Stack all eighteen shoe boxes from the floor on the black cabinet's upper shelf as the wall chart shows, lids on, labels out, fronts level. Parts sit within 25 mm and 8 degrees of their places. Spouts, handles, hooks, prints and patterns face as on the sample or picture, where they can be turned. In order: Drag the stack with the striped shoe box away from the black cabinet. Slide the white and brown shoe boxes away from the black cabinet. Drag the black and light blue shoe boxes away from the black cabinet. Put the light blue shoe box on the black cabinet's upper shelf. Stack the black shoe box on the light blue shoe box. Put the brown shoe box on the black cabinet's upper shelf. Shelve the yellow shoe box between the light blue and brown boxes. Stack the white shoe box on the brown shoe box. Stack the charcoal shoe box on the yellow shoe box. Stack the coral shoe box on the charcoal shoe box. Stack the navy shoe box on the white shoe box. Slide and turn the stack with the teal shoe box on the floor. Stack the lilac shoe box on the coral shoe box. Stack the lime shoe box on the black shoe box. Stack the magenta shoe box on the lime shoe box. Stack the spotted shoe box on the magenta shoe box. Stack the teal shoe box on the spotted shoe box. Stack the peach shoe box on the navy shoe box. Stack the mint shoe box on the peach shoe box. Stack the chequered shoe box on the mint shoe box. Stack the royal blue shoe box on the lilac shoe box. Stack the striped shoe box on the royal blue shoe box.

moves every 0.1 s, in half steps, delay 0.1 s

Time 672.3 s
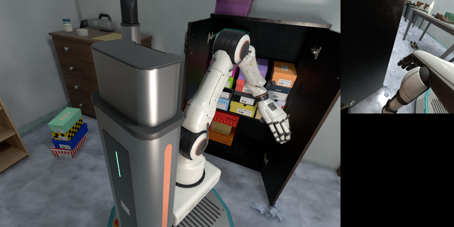C533 R651655458528595512540500408136t521482674i530651676m506651677r482651672l460649645e554538418

B483502515
B471503525
B460504534
B451505542
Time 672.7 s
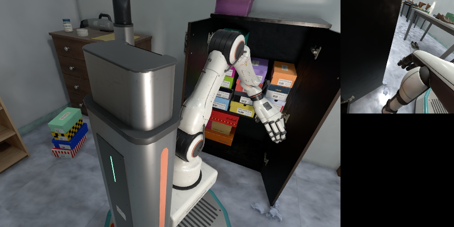C533 R642655460527595513543500410136t521482674i530651676m506651677r482651672l460649645e547538416

B444505548
B439505553
B436505555
B436506556
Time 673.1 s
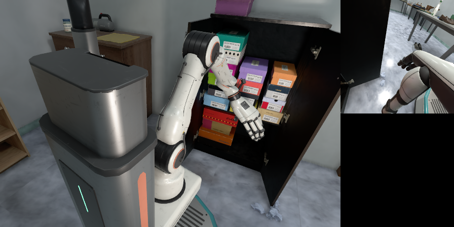C533 R611655461525595517556500417136t521482674i530651676m506651677r482651672l460649645e523538404

B437505556
B441505552
B446505547
B456504539
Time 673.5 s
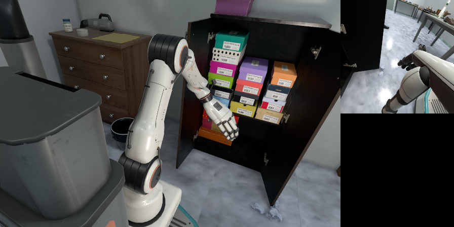C533 R575655458523595521569500427136t521482674i530651676m506651677r482651672l460649645e498538388

B465503531
B476503521
B487502511
B498502505
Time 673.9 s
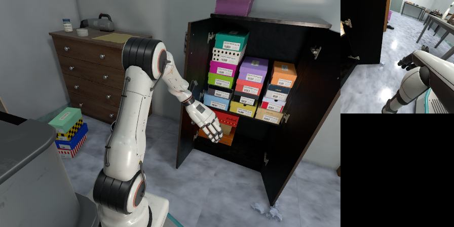C533 R555654454521595523575500434136t521482674i530651676m506651677r482651672l460649645e485538376

B506506507
B511512513
B515519520
B520525526
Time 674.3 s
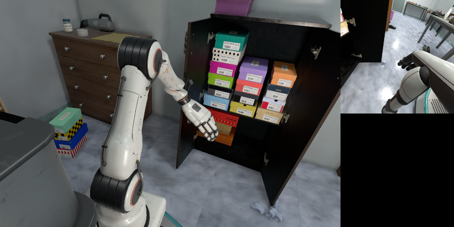C533 R549655458519595524577500436136t521482674i530651676m506651677r482651672l460649645e481538378

B524530532
B528535538
B531540543
B535545548
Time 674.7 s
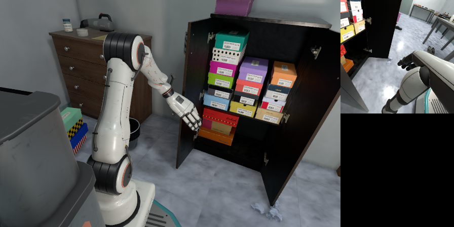C533 R527655479517595526583500444136t521482674i530651676m506651677r482651672l460649645e467538393

B537548551
B540552555
B542555558
B542556559
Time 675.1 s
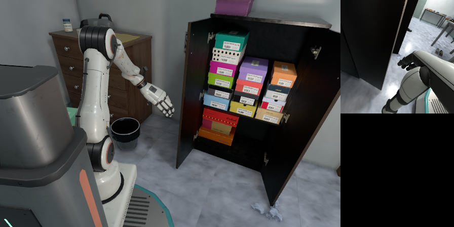C533 R486655508513595528591500458136t521482674i530651676m506651677r482651672l460649645e440538414

B542556560
B543556560
B542555559
B541554558
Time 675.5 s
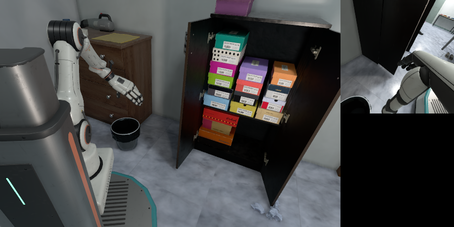C533 R433655534508595530597500475136t521482674i530651676m506651677r482651672l460649645e405538433

B540553557
B539550553
B536547550
B532542545
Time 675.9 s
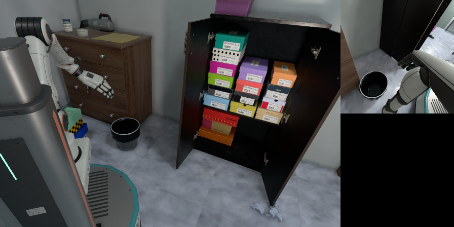C533 R380655550503595531600500491136t521482674i530651676m506651677r482651672l460649645e369538445

B529537540
B526532535
B522527529
B517520523
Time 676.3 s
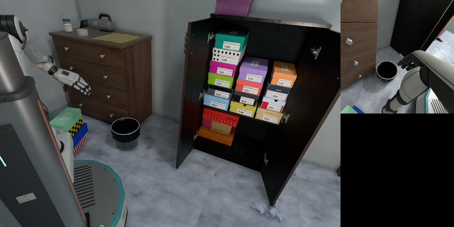C533 R340655555499595531600500504136t521482674i530651676m506651677r482651672l460649645e342538450

B512515517
B507508510
hold
hold
